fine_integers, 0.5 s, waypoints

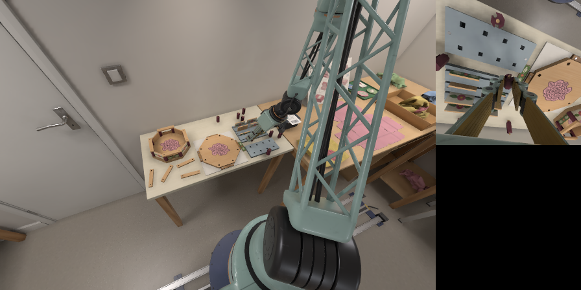R 589 -248 73, 32 24 -92, -25 96 16, 21. Camera 51 183 807, 59 -23 -78, -36 -93 0
58910,-24775,7317,-3102,27591,2878,2107

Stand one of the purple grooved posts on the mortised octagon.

62731,-8233,8335,-6251,30015,9610,14
